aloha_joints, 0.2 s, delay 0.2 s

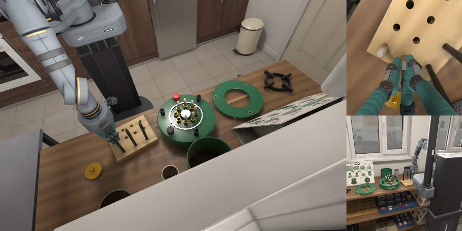R joints 35 -43 60 93 -8 30 6, 588 -36 63, 0 0 -100, 11 99 0, 11. Torso joints 822. Base. Camera 1011 122 687, -56 15 -82, 38 92 -9
[0.610, -0.744, 1.052, 1.630, -0.135, 0.529, 0.112, 0.09, 0.822, 0.000, 0.000, 0.000]

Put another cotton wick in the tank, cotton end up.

[0.601, -0.758, 0.936, 1.688, -0.154, 0.597, 0.127, 0.06, 0.822, 0.000, 0.000, 0.000]
